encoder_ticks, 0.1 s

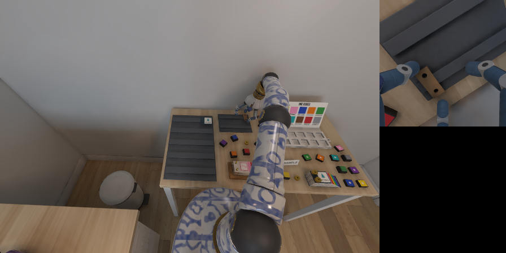R joints 22 75 10 33 3 78 -50, 677 -154 38, 0 25 -97, 87 49 12, 70, tips 0 -44 146, 37 22 146, -37 21 146. Torso joints 545. Base. Camera 16 153 743, 62 1 -78, 2 -100 0
2299,2896,2167,2419,2086,2935,1482,70,0,-44,146,37,22,146,-37,21,146,545,0,0,2048

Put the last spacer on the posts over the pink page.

2299,2906,2167,2420,2086,2924,1480,66,0,-42,147,36,20,146,-36,21,146,545,0,0,2048
